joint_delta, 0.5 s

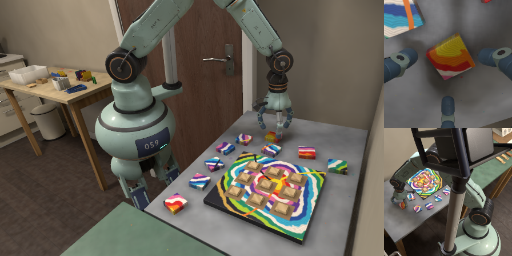R joints -43 40 100 -9 35 -87, 356 356 47, 0 1 -100, -73 68 1, 76, tips 0 -46 147, 40 23 147, -40 23 147. Torso joints 279. Base. Camera 856 -335 525, -74 48 -48, 59 80 -11

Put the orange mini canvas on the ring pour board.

R500509500493491506487t500508499i490494498m511494499 B500500500
